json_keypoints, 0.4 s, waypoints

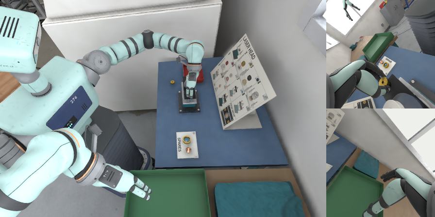R 481 -139 351, 0 0 -100, 100 0 0, 81, tips 13 -10 103, 18 89 104, 3 90 105. L 474 351 157, 0 -1 -100, -26 97 -1, 20, tips 14 -22 104, 20 -54 105, 4 -54 106. Base. Camera 636 -160 801, -32 48 -82, 91 41 -11
{"right": {"points": [481.0, -138.5, 470.7, 430.3, -138.6, 350.9, 530.9, -138.6, 350.6], "thumb": [12.6, -10.3, 103.3], "index": [17.8, 89.0, 104.3], "middle": [3.4, 89.6, 105.3]}, "left": {"points": [474.5, 351.9, 276.5, 468.9, 370.0, 156.4, 479.2, 331.5, 156.7], "thumb": [13.9, -21.9, 104.4], "index": [19.5, -54.2, 105.5], "middle": [3.7, -54.4, 105.5]}, "base": [0.0, 0.0, 0.000]}

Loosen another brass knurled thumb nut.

{"right": {"points": [480.3, -138.4, 470.9, 429.7, -138.6, 351.1, 530.3, -138.6, 350.8]}, "left": {"points": [474.6, 350.8, 276.9, 470.2, 371.3, 156.9, 478.4, 329.8, 157.0], "thumb": [13.8, -20.8, 104.5], "index": [19.4, -55.3, 105.5], "middle": [3.7, -55.4, 105.5]}, "base": [-0.1, 0.0, 0.000]}
